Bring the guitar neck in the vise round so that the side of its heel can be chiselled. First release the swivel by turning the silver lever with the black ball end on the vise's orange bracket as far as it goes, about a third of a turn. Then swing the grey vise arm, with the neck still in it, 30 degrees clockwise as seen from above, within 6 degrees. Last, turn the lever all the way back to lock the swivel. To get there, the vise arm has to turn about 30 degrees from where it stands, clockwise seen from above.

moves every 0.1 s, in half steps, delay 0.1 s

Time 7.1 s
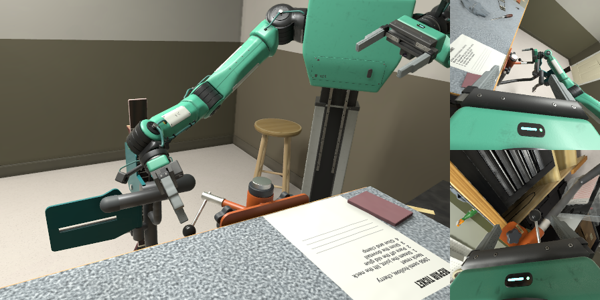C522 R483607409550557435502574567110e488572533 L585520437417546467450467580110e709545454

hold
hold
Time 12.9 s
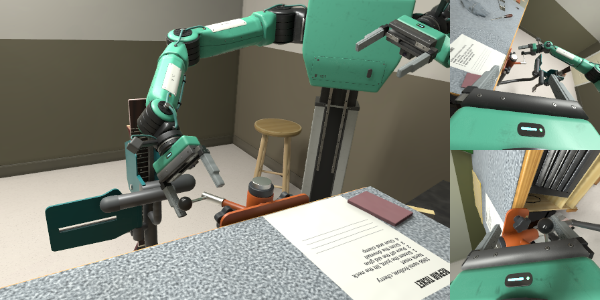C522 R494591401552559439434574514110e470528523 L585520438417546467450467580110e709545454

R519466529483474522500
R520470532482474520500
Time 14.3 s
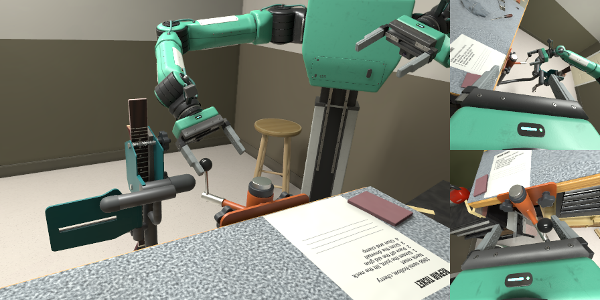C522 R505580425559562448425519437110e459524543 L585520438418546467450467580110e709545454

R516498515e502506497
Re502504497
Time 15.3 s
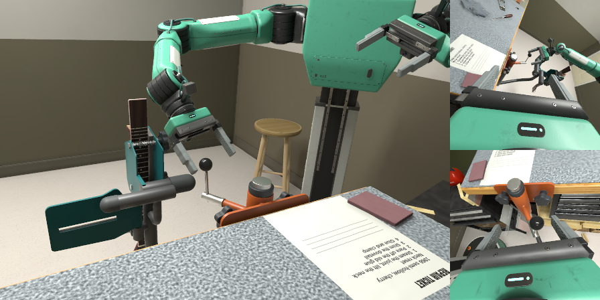C522 R499581425557567452431507428110e460522542 L585520438417546467450467580110e709545455

R481504528501484534500
R482506531502482533500e497468501
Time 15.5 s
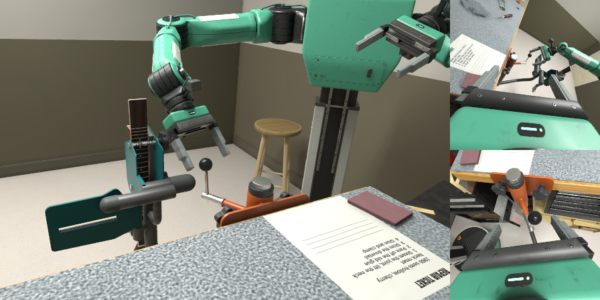C522 R497581427550575456436497424110e459519543 L585520437417546467450467580110e709545454

R482508534504482534500e498470499
R482510534507482533500
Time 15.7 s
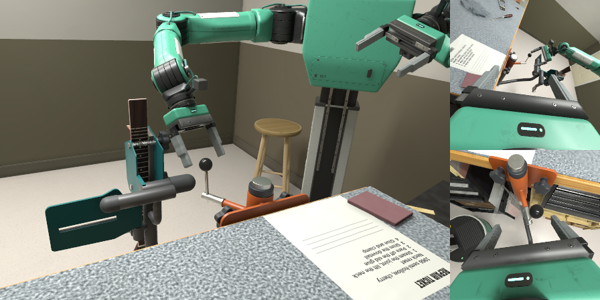C522 R494582431543581459442490419110e459516543 L585520438417546467450467580110e709545454

R485514538507480533500
R485516541506480530496
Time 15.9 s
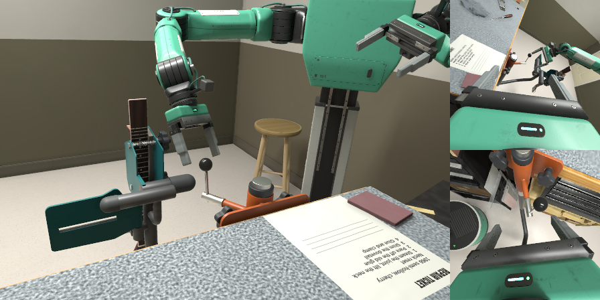C522 R492584434534587464449485415110e458513544 L585520438417546467450467580110e709545454

R483518544508480532500
R482522546509478530495
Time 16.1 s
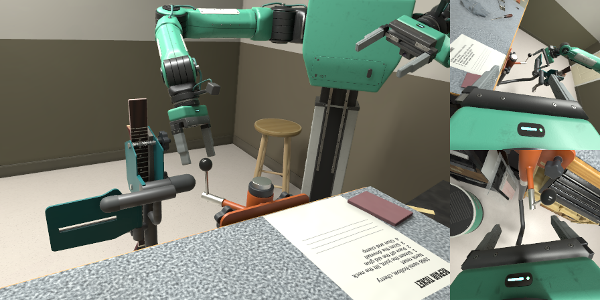C522 R490586438526591468458481411108e458512545 L585520438417546467450467580110e709545454

R485524545510478528500
R486526546512478529496
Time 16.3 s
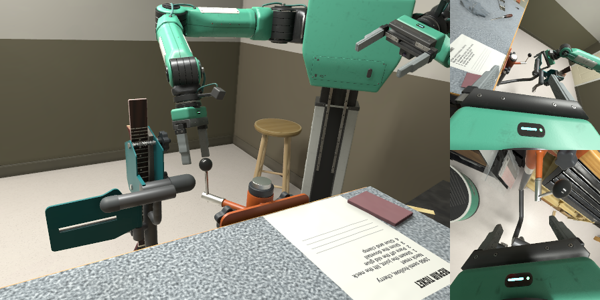C522 R488588443518595473468479408103e458511546 L585520438417546467450467580110e709545454

R488528547515478529500
R488530547516478527496
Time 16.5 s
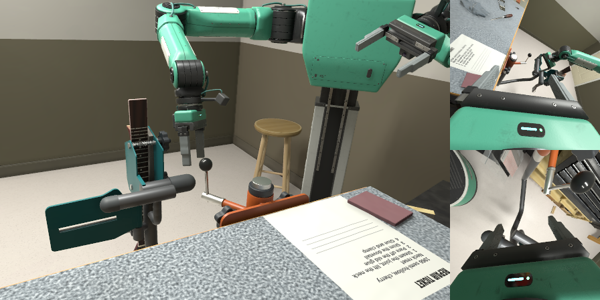C522 R486592448509597478478480404099e457510546 L585520438417546467450467580110e709545454

R488532547516476527500
R487534549517476525497
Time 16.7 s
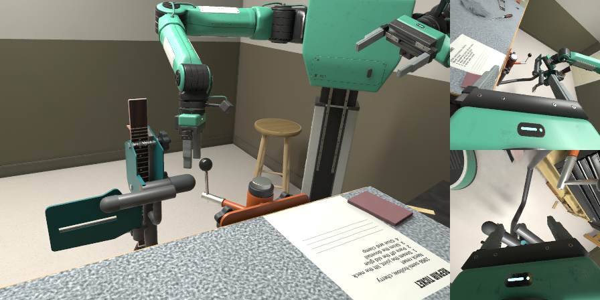C522 R485595453500599484488484402095e457510546 L585520438417546467450467580110e709545454

R487534549518476524500
R487536549518478524496e506498480
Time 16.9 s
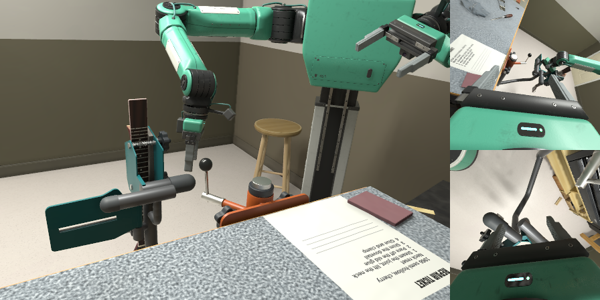C522 R483599459492599490499490401092e458510546 L585520438417546467450467580110e709545454

R488538547521478523500
R489538546522476522500
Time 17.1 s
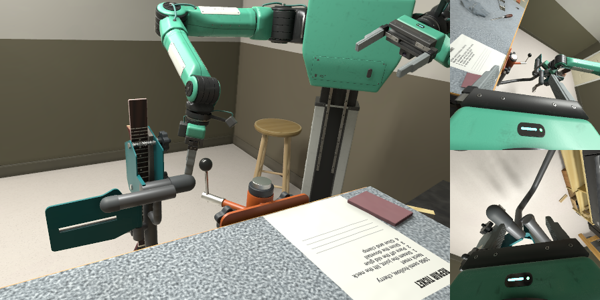C522 R481604464483599496508497400088e458510544 L585520438417546467450467580110e709545454

R489538546523476520500
R489538543523478520500
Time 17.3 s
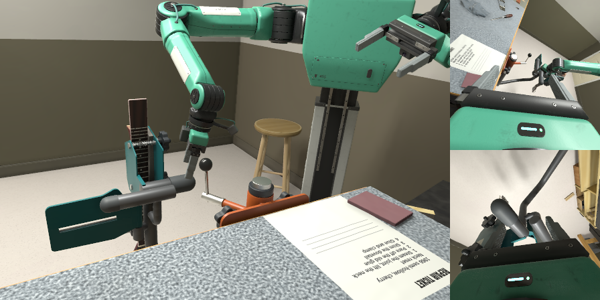C522 R480608469475597502518506402088e459510542 L585520438417546467450467580110e709545454

R490538541526480519500
R489538538527478518497
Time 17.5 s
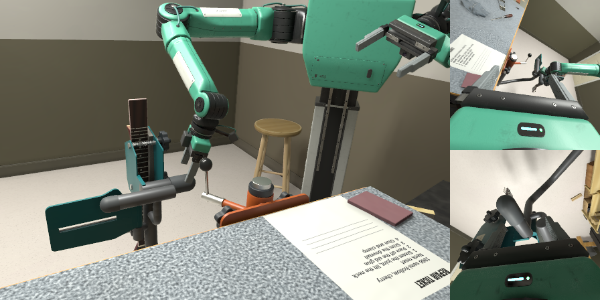C522 R478613473468594508525516405088e460512540 L585520438417546467450467580110e709545454

R489534536528478516500e514528471
R487534534528480516500e515538474
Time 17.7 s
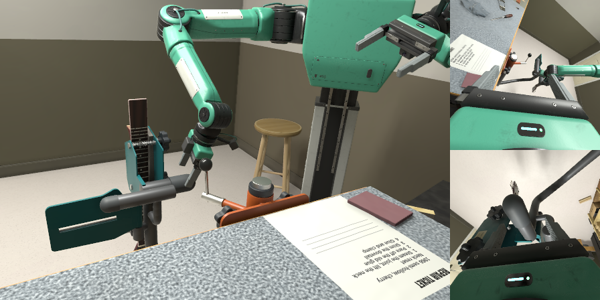C522 R477617478460591514532528409085e461513536 L585520438417546467450467580110e709545454

R487534530527482513500e517532471
R487532527526484512490e515532477
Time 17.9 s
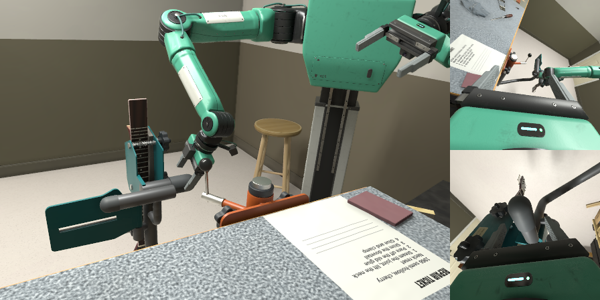C522 R475621481453586521536540416085e463517533 L585520438417546467450467580110e709545454

R485532523516488508500
R487530520508494503500
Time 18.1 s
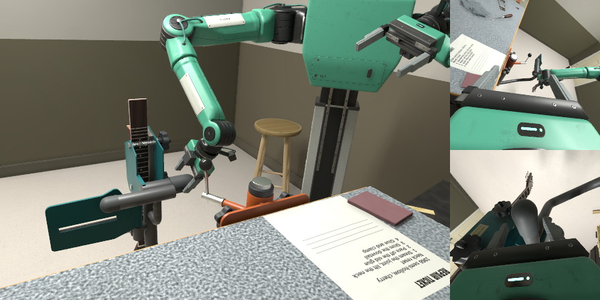C522 R474625484448581526540550423075e464521531 L585520438417546467450467580110e709545454

R492516512
R498504503
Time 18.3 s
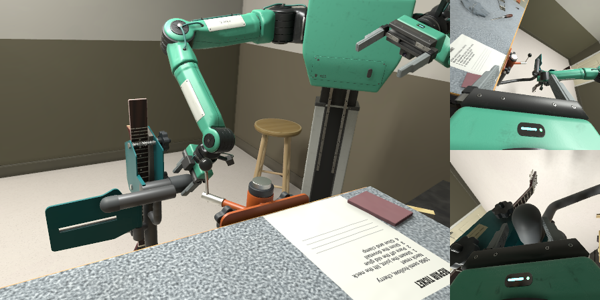C522 R472629486446580527541553426075e465523531 L585520438417546467450467580110e709545454

hold
R502498501499500502460
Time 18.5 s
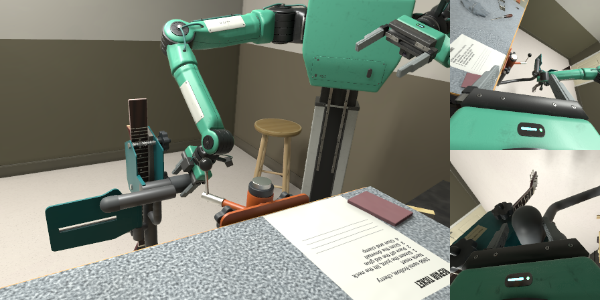C522 R471630487446580527541553426075e465523531 L585520438417546467450467580110e709545454

R502496501499500502460
R502496504500500500460
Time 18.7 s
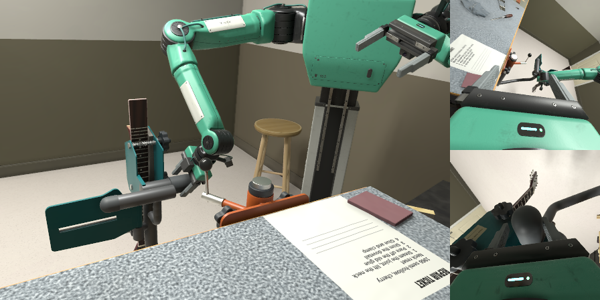C522 R471630486446580527541553426064e465523530 L585520438417546467450467580110e709545454

R496490509502502501490
R497490508501502503490 L503496507
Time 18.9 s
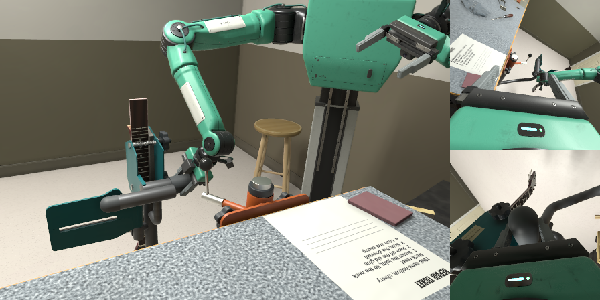C522 R472631486447580527542552426054e465524530 L585521437418546467449467580110e709545454

R496490509501502503490
hold
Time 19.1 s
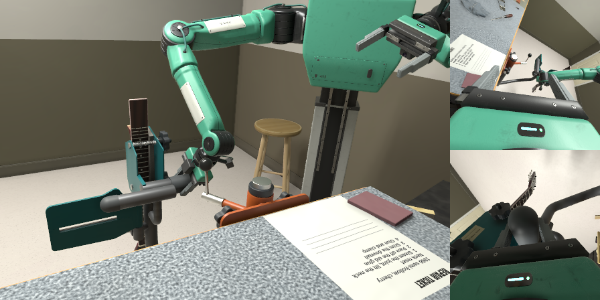C522 R472631486447580527542552426054e465524530 L585520437417546467450467580110e709545454

R496490509
hold
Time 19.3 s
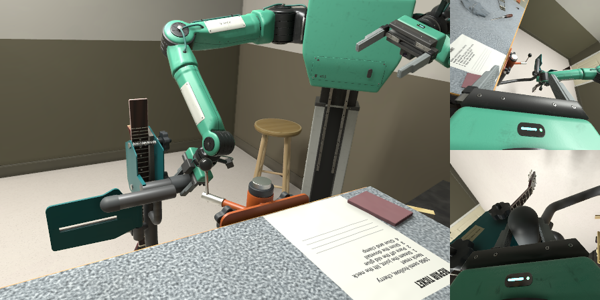C522 R472631486447580527542552426054e465524530 L585520437417546467450467580110e709545454

hold
hold
R508490517501506503500
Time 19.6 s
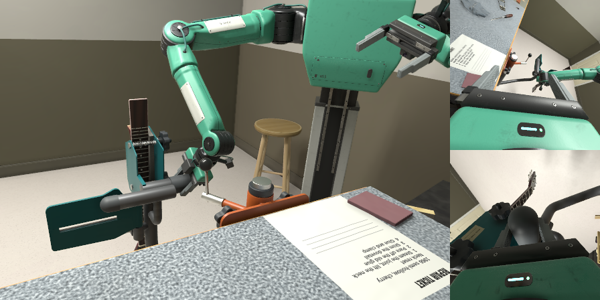C522 R472631486447580527542552426054e465524530 L585520437417546467450467580110e709545454

R521490523501510503500 L501498506
R533492529501514503500 L503496507
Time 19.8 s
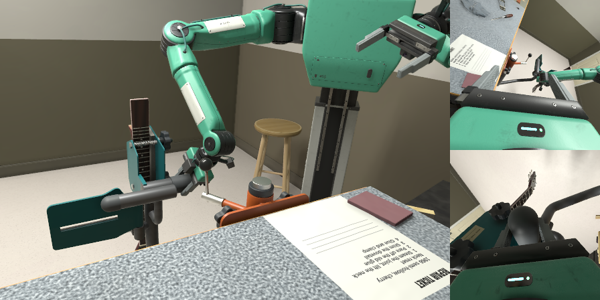C522 R474631486447580528540552425054e465524530 L585520437418546467450467580110e709545454

R542494530502516501500
R556494532502520501500
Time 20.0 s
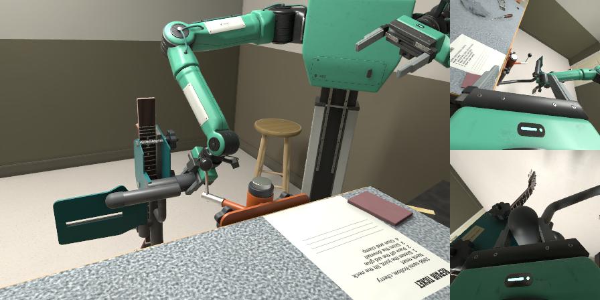C522 R478631489448580530536552423054e465525530 L585520437417546467450467580110e709545454

R566496534502522501500
R572496533502524501500
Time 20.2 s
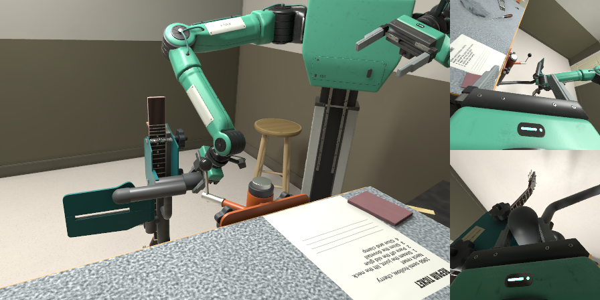C522 R484631492451580534530552420054e466526529 L585520438417546467450467580110e709545454

R576496531502524501500
R576496526503522499500
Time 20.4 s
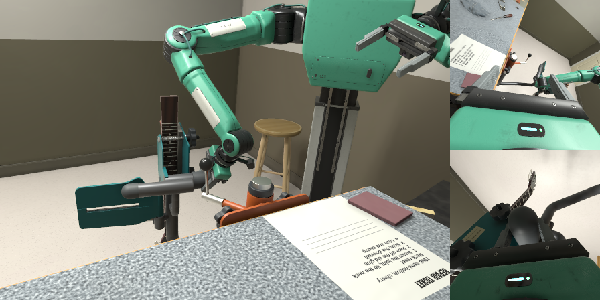C522 R492631496454580539522552417054e467528528 L585520438417546467450467580110e709545454

R576496523503522499500 L502498501
R574496518503520499500 L501498503
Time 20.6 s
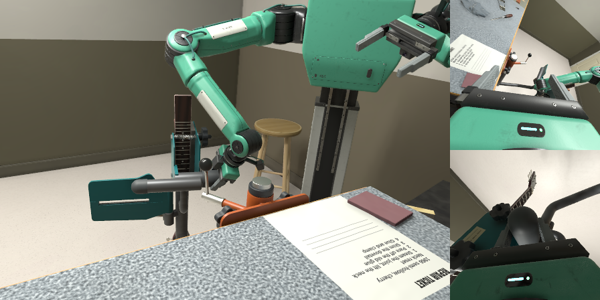C522 R500631498458580543514552416054e469530526 L585520438417546467450467580110e709545454

R571496516503518499500
R560496511501516498500
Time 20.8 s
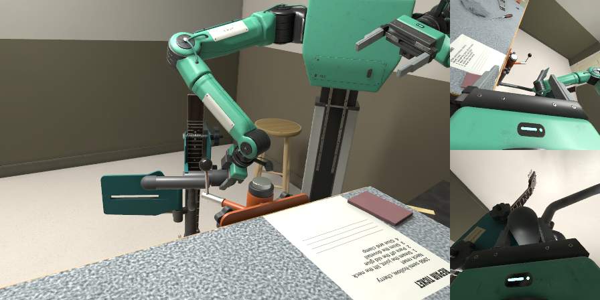C522 R508631500461580546506552415054e471532524 L585520438417546467450467580110e709545454

R551496507501512498500e516508479
R538496504501508498500 L503498502
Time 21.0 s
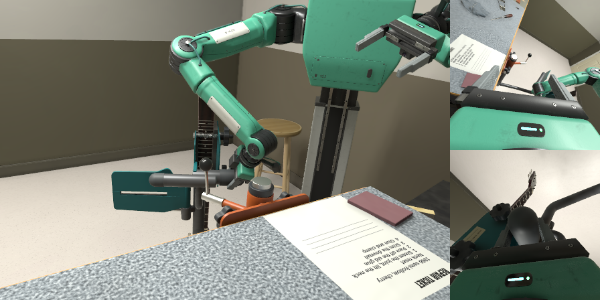C522 R514631501465580549501552415054e472534522 L585520438417546467450467580110e709545454

R528496502501506498500
R514496500
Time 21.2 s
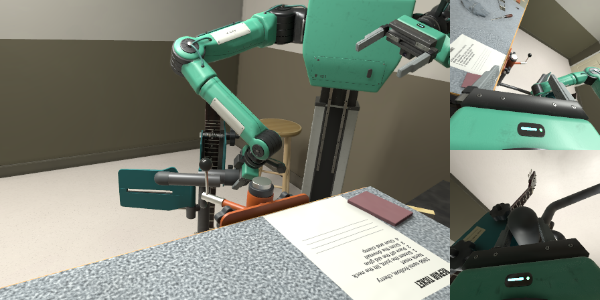C522 R517631501466580550497552415054e474535520 L585520438417546467450467580110e709545454

hold
hold
